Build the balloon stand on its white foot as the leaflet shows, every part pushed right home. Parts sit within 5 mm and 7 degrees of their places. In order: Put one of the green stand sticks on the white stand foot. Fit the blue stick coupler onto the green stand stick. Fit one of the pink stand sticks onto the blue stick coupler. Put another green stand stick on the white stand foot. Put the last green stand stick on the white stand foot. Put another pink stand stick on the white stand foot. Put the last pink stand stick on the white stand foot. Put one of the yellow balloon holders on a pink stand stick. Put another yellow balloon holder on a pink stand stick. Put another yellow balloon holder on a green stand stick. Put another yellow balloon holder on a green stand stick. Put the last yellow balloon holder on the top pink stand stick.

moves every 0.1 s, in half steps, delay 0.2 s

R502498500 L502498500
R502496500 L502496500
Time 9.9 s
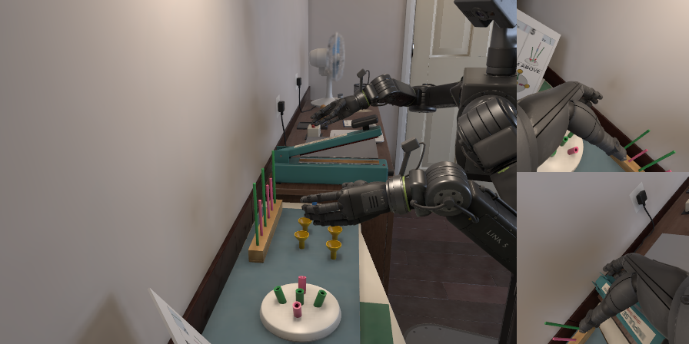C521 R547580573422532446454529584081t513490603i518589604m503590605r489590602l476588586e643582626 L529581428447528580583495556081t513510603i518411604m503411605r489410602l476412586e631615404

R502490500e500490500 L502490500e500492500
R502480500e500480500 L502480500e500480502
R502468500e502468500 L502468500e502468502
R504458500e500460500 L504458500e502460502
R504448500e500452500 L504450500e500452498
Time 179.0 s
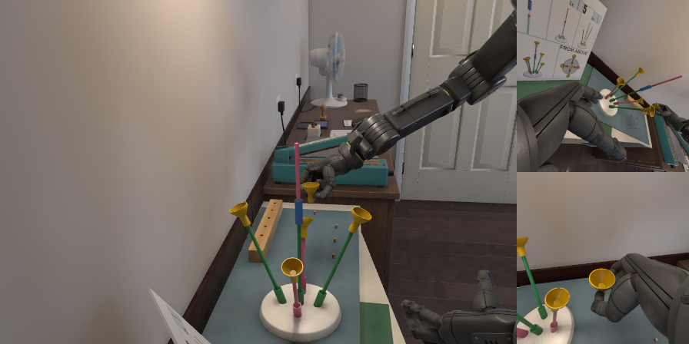C521 R523595459462576448421503561004t515526590i515547591m506538554r492535549l482534544e624542499 L556586361507515599589455500081t513510603i518411604m503410605r489410602l476412586e649572321

R469384446494476504500
R473386442494474502500
R475388440496472502500
R479390436496472504500
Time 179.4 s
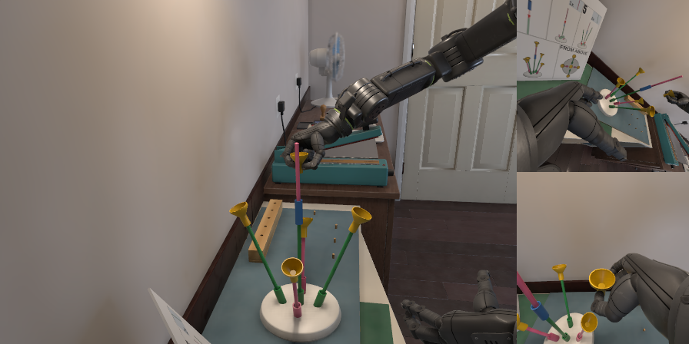C521 R516572448469573439412502547004t515526590i515547591m506538554r492535549l482534544e611528506 L556586361507515599589455500081t513510603i518411604m503410605r489410602l476412586e649572321

R484394429496470504500
R494406424496468502500
R507440433498468502500
R516478447500472502500
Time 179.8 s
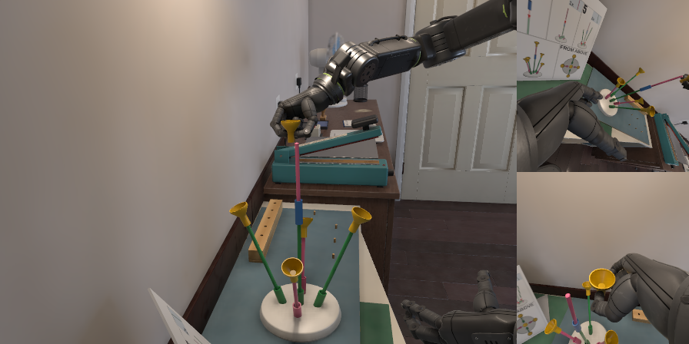C521 R512555438478572434406501533004t515526590i515547591m506538554r492535549l482534544e604524506 L556586361507515599589455500081t513510603i518411604m503410605r489410602l476412586e649572321

R515512467500482502500
R511526483500492500500
R505522494
hold
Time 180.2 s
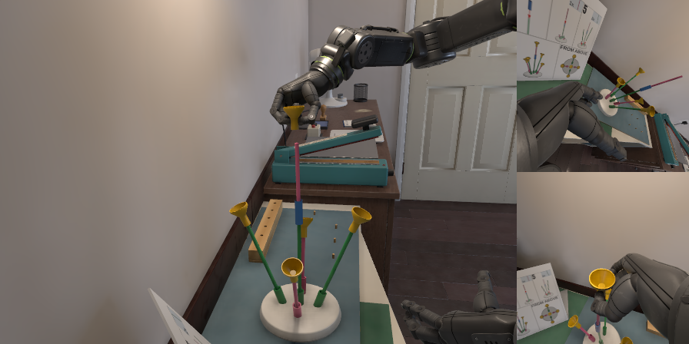C521 R514549428489571431401501516004t515526590i515547591m506538554r492535549l482534544e599524504 L556586361507515599589455500081t513510603i518411604m503410605r489410602l476412586e649572321

hold
hold
hold
hold
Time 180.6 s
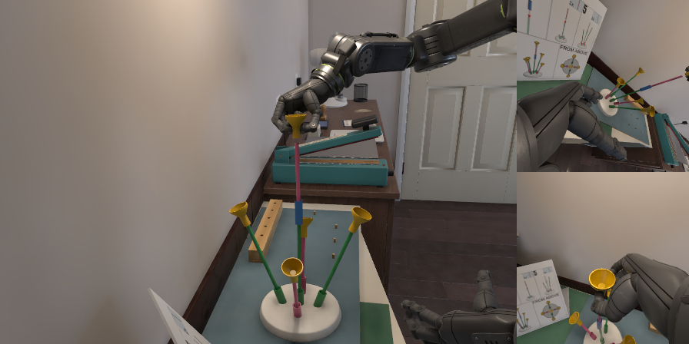C521 R514552427490571431401501516004t515526590i515547591m506538554r492535549l482534544e599526503 L556586361507515599589455500081t513510603i518411604m503410605r489410602l476412586e649572321

hold
hold
R504500498
hold
hold
R502498498
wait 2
R502500498500500504500
R504502500502500506500
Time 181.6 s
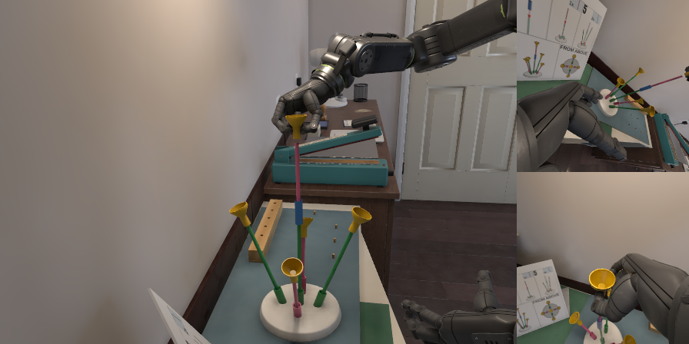C521 R514552427490571431401501516004t515526591i515547591m506538554r492535549l482534544e599526503 L556586361507515599589455500081t513510603i518411604m503410605r489410602l476412586e649572321

R504506498502500506500
R504508498
R502510498
R502510498
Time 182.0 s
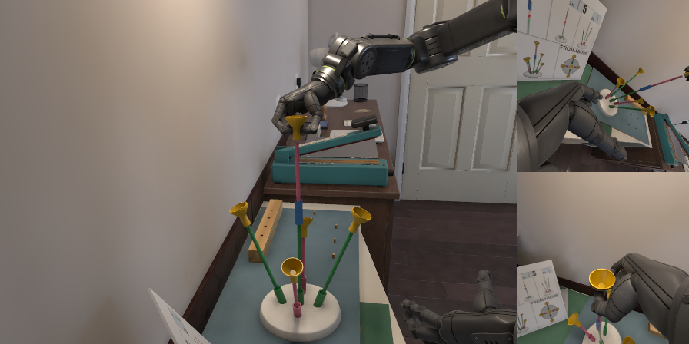C521 R514553427488572432401498516004t515526591i515547591m506538554r492535549l482534544e600527503 L556586361507515599589455500081t513510603i518411604m503410605r489410602l476412586e649572321

R502512496
R503514492502500500500
R503514486506500501500
R502510480510500501500
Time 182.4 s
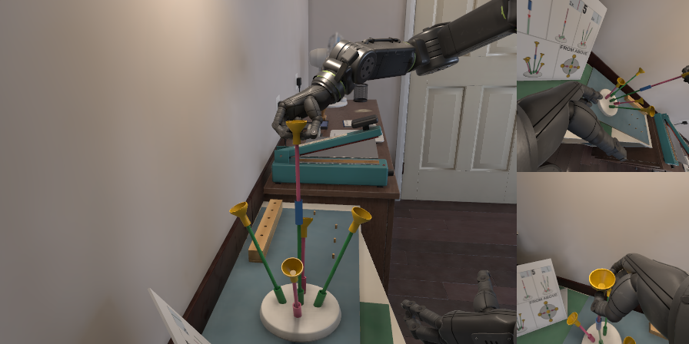C521 R514555426488572432401498516004t515526591i515547591m506538554r492535549l482534544e600528502 L556586361507515599589455500081t513510603i518411604m503410605r489410602l476412586e649572321

R502508476514500501500
R502506476516500501500
R502506478514500501500t499504498i501496498
R502504480512500501500
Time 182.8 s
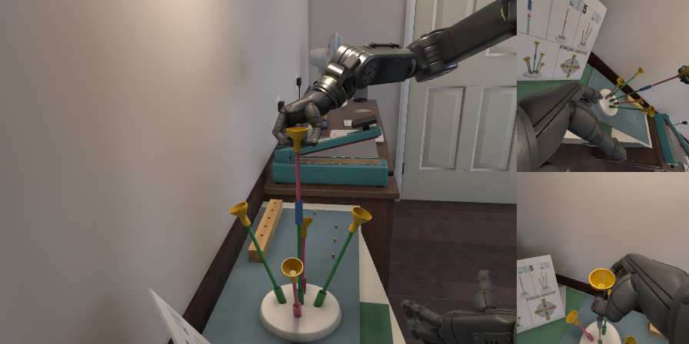C521 R514557424488575435401497515004t515526591i515547591m506538554r492535549l482534544e598531500 L556586361507515599589455500081t513510603i518411604m503410605r489410602l476412586e649572321

hold
hold
hold
hold
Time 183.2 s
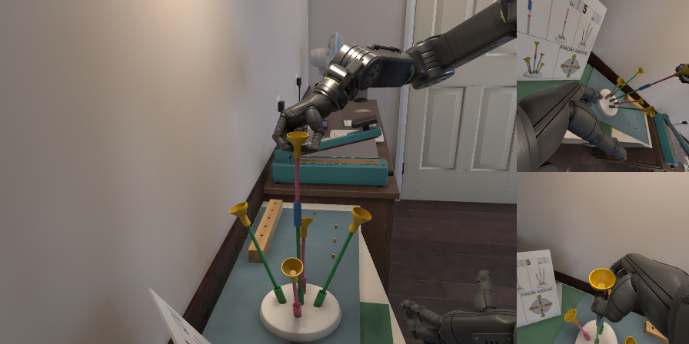C521 R514559421487580441401495515004t515526590i516547591m506538554r492535549l482534544e596534497 L556586361507515599589455500081t513510603i518411604m503410605r489410602l476412586e649572321

hold
Rt499503499i500497499
Rt500501500i500499500
Rt500499500i500501500
Rt500498500i500501500
Rt500498500i500502500
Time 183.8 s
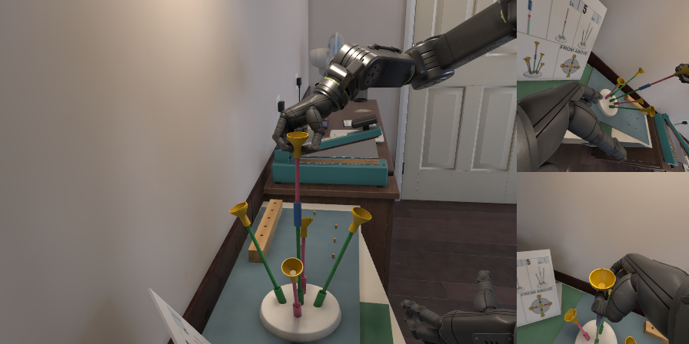C521 R514559421487580442401495515005t515525591i516548592m506538554r492535549l482534544e596534497 L556586361507515599589455500081t513510603i518411604m503410605r489410602l476412586e649572321

Rt500497500i500503500
Rt499495500i499507500m500500501r500500501l500500501
Rt499490500i499513500m500499504r500499504
Rt498487501i498516500m500499506l501498503
Rt499484507i498518504m500499506
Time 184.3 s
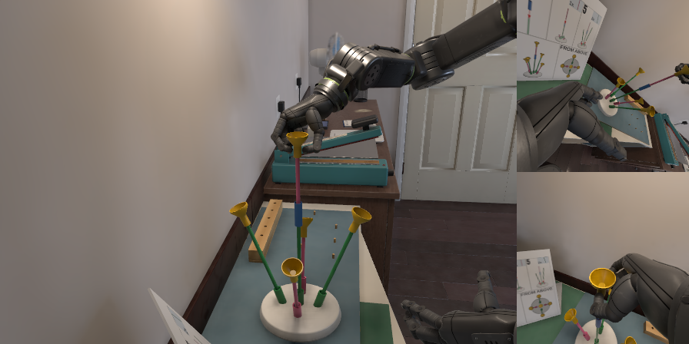C521 R514559421487580442401495515010t514522590i515552592m506538554r492535549l482534544e596534497 L556586361507515599589455500081t513510603i518411604m503410605r489410602l476412586e649572321

Rt499485511i498518510r500500503l500499503
Rt500486512i499515512m500500502r500500502
Rt500492507m500500501
Rt500497503m500500501r500500501l500500501
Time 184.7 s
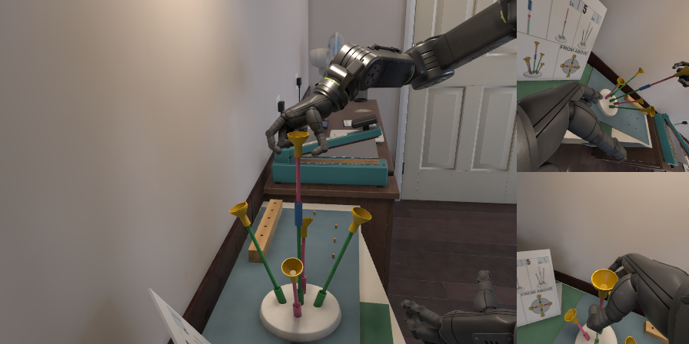C521 R514559421487580442401495515037t513505597i513573597m506536561r492534553l482533547e596534497 L556586361507515599589455500081t513510603i518411604m503410605r489410602l476412586e649572321

Rr500500501l500500501
Rl500500501
R504498500
R505488514
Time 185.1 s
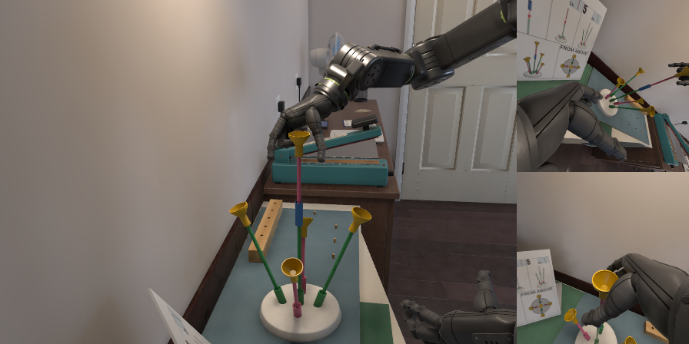C521 R514559421487580442401495515049t513497605i513582605m505536562r492534555l482533549e596534497 L556586361507515599589455500081t513510603i518411604m503410605r489410602l476412586e649572321

R508478529l501500501
R514472547
R519476559
R528486574
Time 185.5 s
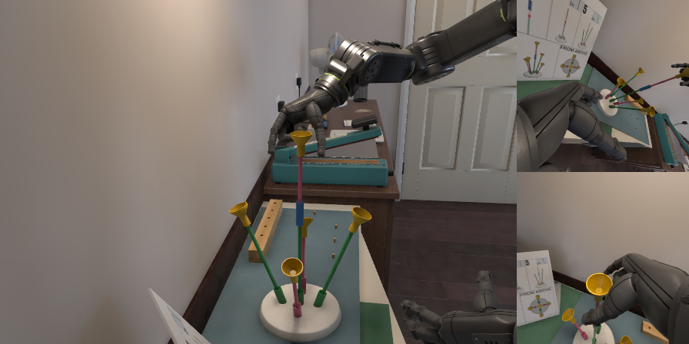C521 R515556424487580442401495515049t513497605i513582605m505536562r492534555l482533550e597532499 L556586361507515599589455500081t513510603i518411604m503410605r489410602l476412586e649572321

R537500585
R544510595
R546514595
R545514589
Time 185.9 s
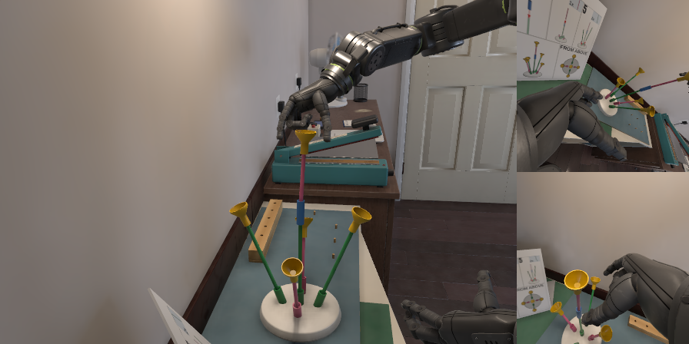C521 R520555438487580442401495515049t513497605i513582605m505536562r492534555l483533550e605518508 L556586361507515599589455500081t513510603i518411604m503410605r489410602l476412586e649572321

R543512579
R535510563
R528508546
R518504525
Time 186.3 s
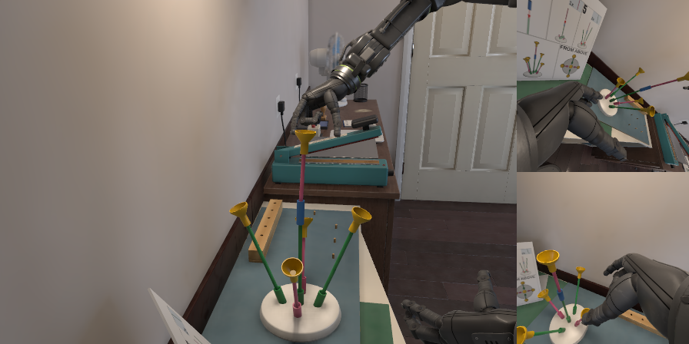C521 R527558454487580441401495515049t513497605i513582605m505536562r492534555l483533550e610489512 L556586361507515599589455500081t513510603i518411604m503410605r489410602l476412586e649572321

R509502509
hold
hold
hold
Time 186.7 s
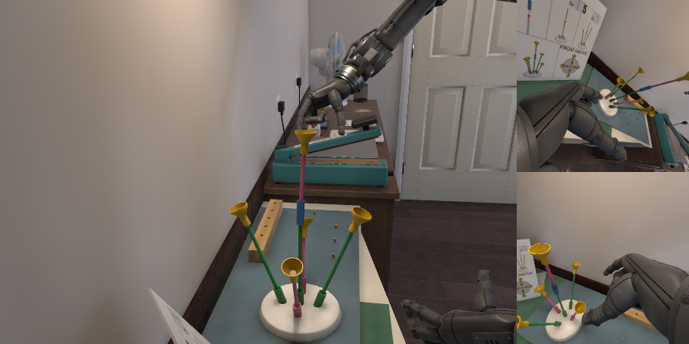C521 R530559459487580441401495515049t513497605i513582605m505536562r492534555l483533550e613485512 L556586361507515599589455500081t513510603i518411604m503410605r489410602l476412586e649572321

hold
hold
hold
hold
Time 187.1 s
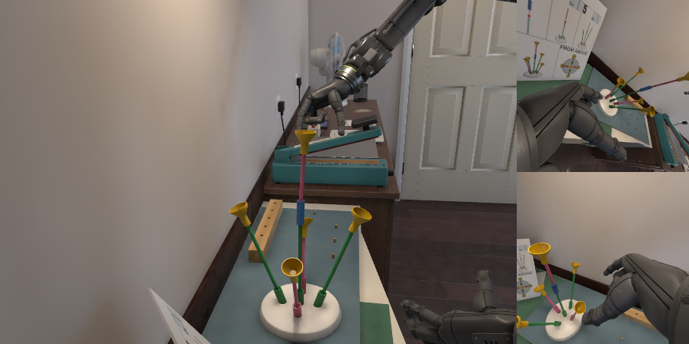C521 R529559459487580442401495515049t513497605i513582605m505536562r492534555l483533550e613485512 L556586361507515599589455500081t513510603i518411604m503410605r489410602l476412586e649572321

hold
hold
hold
hold
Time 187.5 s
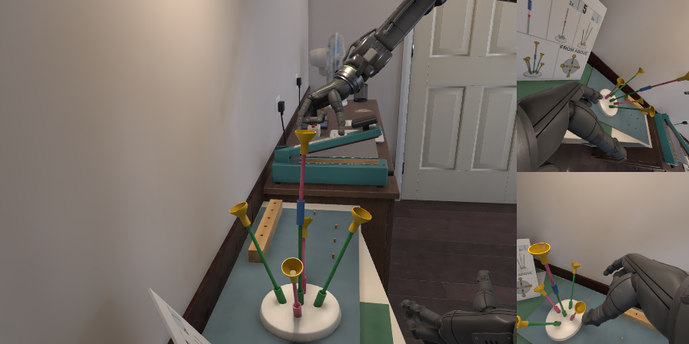C521 R529559459487580442401495515049t513497605i513582605m505536562r492534555l483533550e613485512 L556586361507515599589455500081t513510603i518411604m503410605r489410602l476412586e649572321

done
